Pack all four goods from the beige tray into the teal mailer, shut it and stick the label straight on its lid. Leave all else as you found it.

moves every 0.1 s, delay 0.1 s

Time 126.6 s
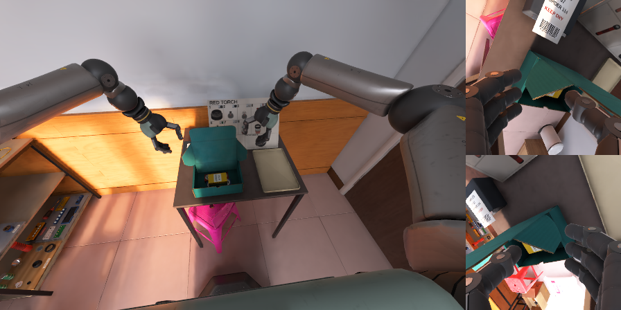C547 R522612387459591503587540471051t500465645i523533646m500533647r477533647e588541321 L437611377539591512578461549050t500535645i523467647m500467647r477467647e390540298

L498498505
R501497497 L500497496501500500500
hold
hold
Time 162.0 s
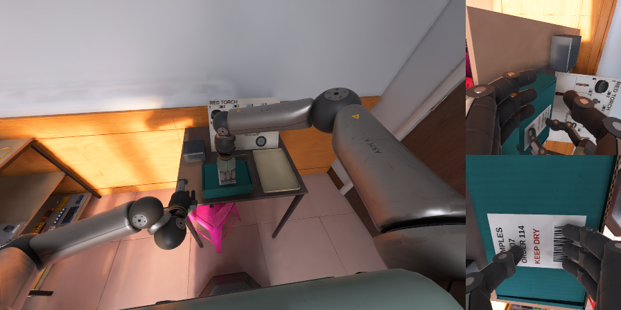C547 R492649361498599513520513403045t500468645i523530647m500530646r477529646e558548328 L454637333488553584493415552030t500533645i523484647m500485646r477484647e381604269

R501490499502500501500t500497500i500505500m500505500r500506500 Lt500496500i500490500m500488500r500490500
R503478500503499501500t500493500i500510500m500510500r500511500 Lt500499500i500486500m500485500r500486500
R513471501504500501500t500490500i500511500m500511500r500511500 Lt500503500i500484500m500483500r500484500
R524472501505500501500t500490500i500510500m500510500r500509500 Lt500508500i500486500m500485500r500486500
R536477503506500501500i500506500m500506500 Lt500511500i500487500m500487500r500487500
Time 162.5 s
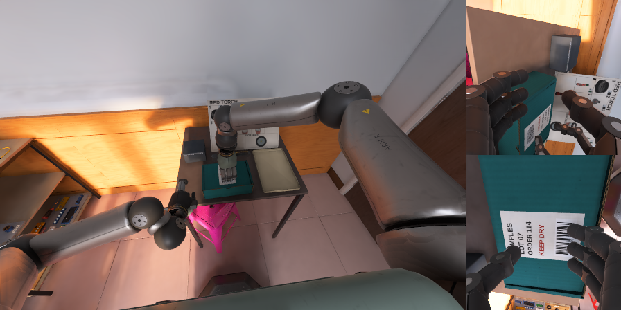C547 R496640361497598517520518404060t500461645i523539647m500539646r477539646e566542327 L454637333488553584493415552044t500532645i523470647m500470647r477470647e382604269

R543482504505500501500i500503500 Lt500511500i500489500m500489500r500489500
R546484505505500501500e547488488
R546485505505500501500
R546485505505500501500t500499500 Lm500498500
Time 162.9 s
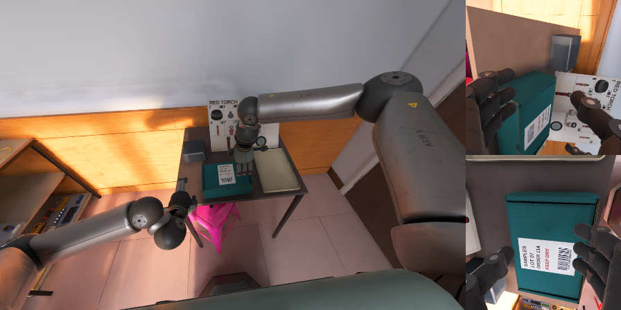C547 R513632363495597525520526405069t500456645i523543647m500543646r477542646e585537322 L454637333488553584493415552066t500543645i523458647m500459647r477458647e381604269

R545484504505500501500
R540486504504500501500
R533488503504500501500
R520493502
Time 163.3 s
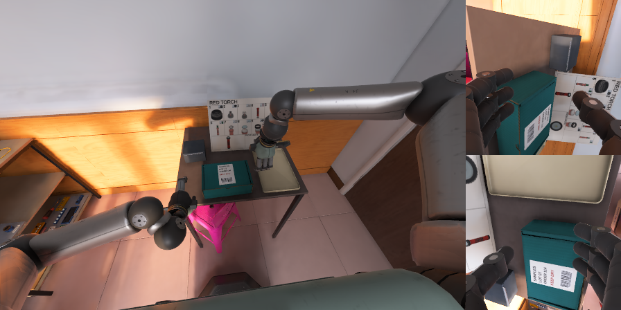C547 R532626365493595532519533407069t500456645i523543647m500543646r477542646e603536314 L453637333488553584493415552069t500544645i523458647m500458647r477458647e381604269

hold
hold
hold
hold
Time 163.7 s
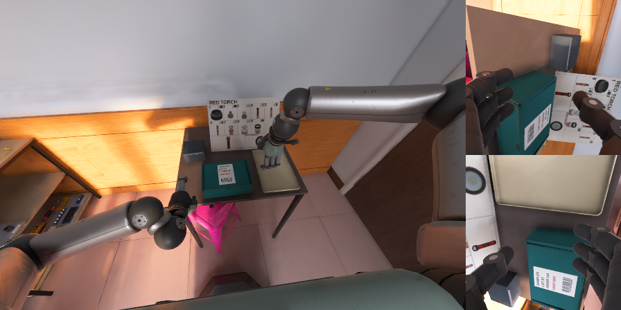C547 R535625366493594533519534408069t500456645i523543647m500543646r477542646e604536313 L453637333488553584493415552069t500544645i523458647m500458647r477458647e381604269

hold
hold
L500499498
hold
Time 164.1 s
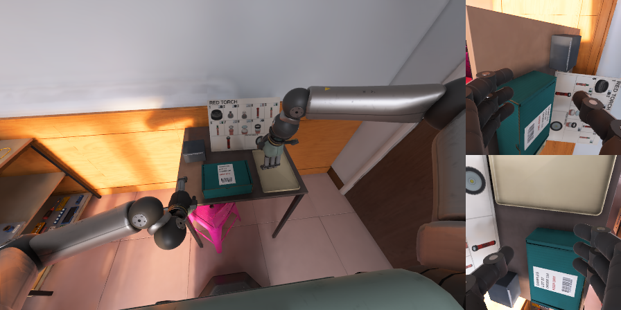C547 R535625366493594533519534408069t500456645i523543647m500543646r477542646e604536313 L453637333488553584493415552069t500544645i523458647m500458647r477458647e381604269

hold
hold
hold
hold
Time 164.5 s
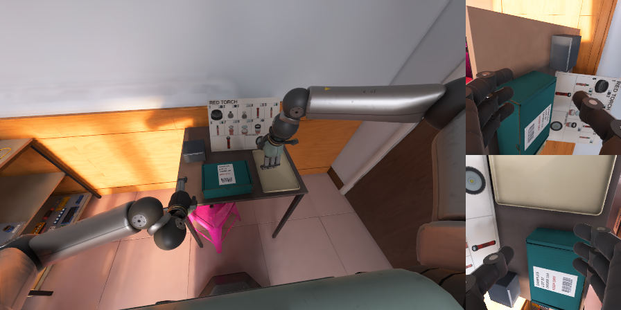C547 R535625366493594533519534408069t500456645i523543647m500543646r477542646e604536313 L453637333488553584493415552069t500544645i523458647m500458647r477458647e381604269

hold
hold
hold
hold
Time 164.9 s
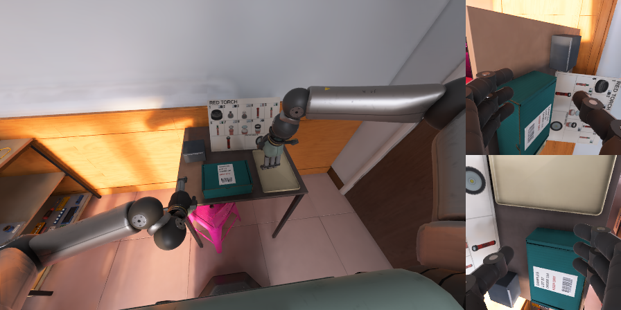C547 R535625366493594533519534408069t500456645i523543647m500543646r477542646e604536313 L453637333488553584493415552069t500544645i523458647m500458647r477458647e381604269

done
